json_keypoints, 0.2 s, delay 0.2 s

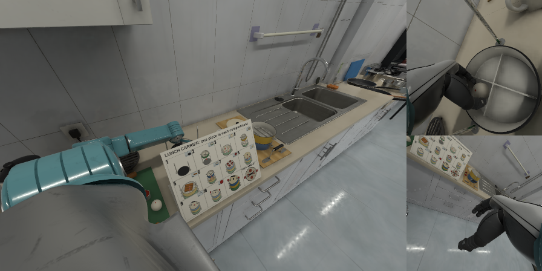R 463 -384 324, 0 0 -100, 57 82 0, 78, tips 15 0 124, 24 93 126, 6 93 126. L 364 580 39, -20 -1 -98, -60 -79 13, 29, tips 15 -17 124, 15 -77 125, 7 -43 73. Base. Head 49 40. Camera 103 64 628, 50 58 -64, 75 -66 0
{"right": {"points": [463.0, -384.2, 443.6, 434.6, -424.4, 323.7, 490.6, -344.0, 323.5], "thumb": [15.3, 0.0, 124.5], "index": [23.8, 92.8, 125.8], "middle": [6.2, 93.1, 125.5]}, "left": {"points": [387.4, 580.9, 157.0, 349.3, 560.7, 42.5, 378.2, 599.2, 36.3], "thumb": [15.0, -16.6, 124.0], "index": [14.8, -76.9, 125.3], "middle": [6.6, -43.5, 72.7]}, "base": [0.0, 0.0, 0.000], "head": [0.851, 0.699]}

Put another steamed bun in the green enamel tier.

{"right": {"points": [462.9, -384.2, 443.6, 434.5, -424.5, 323.7, 490.6, -343.9, 323.5], "thumb": [15.5, 0.0, 124.7], "index": [23.8, 93.0, 125.8], "middle": [6.2, 93.7, 125.6]}, "left": {"points": [387.8, 581.3, 237.1, 349.7, 561.0, 122.5, 378.7, 599.7, 116.3], "thumb": [15.1, -17.1, 124.1], "index": [14.8, -77.2, 125.3], "middle": [6.6, -43.6, 74.0]}, "base": [0.0, -0.1, 0.000], "head": [0.850, 0.699]}
